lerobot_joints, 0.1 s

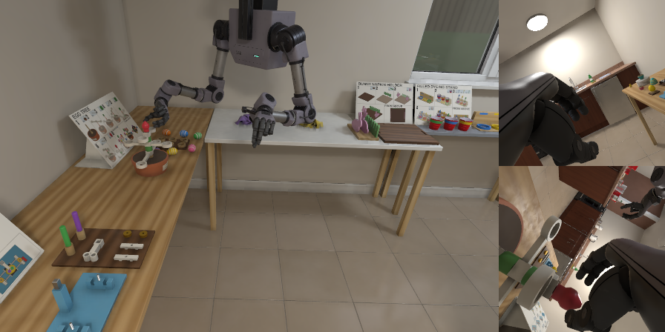R joints 3 7 108 68 -58 -142, 565 -139 235, 95 23 -20, -25 97 -5, 46, tips 15 17 124, 23 77 125, 5 77 125, -11 40 66, -27 38 59. L joints -14 14 120 -46 -55 68, 452 422 295, 55 32 -77, -52 -59 -62, 41, tips 15 -19 124, 23 -75 126, 5 -74 125, -11 -40 66, -27 -38 59. Torso joints 622. Base. Camera 1168 1082 733, -63 -61 -48, -71 71 4
{"right_j1.pos": 3.1, "right_j2.pos": 6.6, "right_j3.pos": 107.9, "right_j4.pos": 68.1, "right_j5.pos": -58.3, "right_j6.pos": -141.8, "right_grip.pos": 47, "right_thumb_x.pos": 14.7, "right_thumb_y.pos": 16.5, "right_thumb_z.pos": 124.0, "right_index_x.pos": 23.2, "right_index_y.pos": 77.1, "right_index_z.pos": 125.1, "right_middle_x.pos": 5.0, "right_middle_y.pos": 77.0, "right_middle_z.pos": 125.3, "right_ring_x.pos": -11.3, "right_ring_y.pos": 40.4, "right_ring_z.pos": 65.8, "right_little_x.pos": -27.1, "right_little_y.pos": 37.6, "right_little_z.pos": 59.3, "left_j1.pos": -14.2, "left_j2.pos": 14.1, "left_j3.pos": 120.4, "left_j4.pos": -45.6, "left_j5.pos": -54.6, "left_j6.pos": 68.3, "left_grip.pos": 42, "left_thumb_x.pos": 14.9, "left_thumb_y.pos": -19.0, "left_thumb_z.pos": 124.4, "left_index_x.pos": 23.0, "left_index_y.pos": -74.7, "left_index_z.pos": 125.8, "left_middle_x.pos": 5.0, "left_middle_y.pos": -74.4, "left_middle_z.pos": 125.2, "left_ring_x.pos": -11.3, "left_ring_y.pos": -40.3, "left_ring_z.pos": 65.7, "left_little_x.pos": -27.1, "left_little_y.pos": -37.7, "left_little_z.pos": 59.3, "t1.pos": 621.7, "forward.pos": 0.0, "left.pos": 0.0, "turn_left.pos": 0.0}

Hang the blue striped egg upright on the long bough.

{"right_j1.pos": -1.4, "right_j2.pos": 9.7, "right_j3.pos": 113.3, "right_j4.pos": 69.0, "right_j5.pos": -56.8, "right_j6.pos": -135.8, "right_grip.pos": 62, "right_thumb_x.pos": 14.7, "right_thumb_y.pos": 9.3, "right_thumb_z.pos": 124.0, "right_index_x.pos": 24.3, "right_index_y.pos": 84.4, "right_index_z.pos": 125.1, "right_middle_x.pos": 5.0, "right_middle_y.pos": 84.3, "right_middle_z.pos": 125.3, "right_ring_x.pos": -11.5, "right_ring_y.pos": 40.3, "right_ring_z.pos": 65.4, "right_little_x.pos": -27.2, "right_little_y.pos": 38.0, "right_little_z.pos": 59.2, "left_j1.pos": -14.2, "left_j2.pos": 14.0, "left_j3.pos": 120.4, "left_j4.pos": -45.7, "left_j5.pos": -54.6, "left_j6.pos": 68.3, "left_grip.pos": 42, "left_thumb_x.pos": 14.8, "left_thumb_y.pos": -19.1, "left_thumb_z.pos": 124.4, "left_index_x.pos": 23.1, "left_index_y.pos": -75.5, "left_index_z.pos": 125.9, "left_middle_x.pos": 5.0, "left_middle_y.pos": -75.0, "left_middle_z.pos": 125.2, "left_ring_x.pos": -11.5, "left_ring_y.pos": -40.3, "left_ring_z.pos": 65.8, "left_little_x.pos": -27.2, "left_little_y.pos": -38.0, "left_little_z.pos": 59.2, "t1.pos": 621.7, "forward.pos": 0.1, "left.pos": 0.0, "turn_left.pos": 0.0}
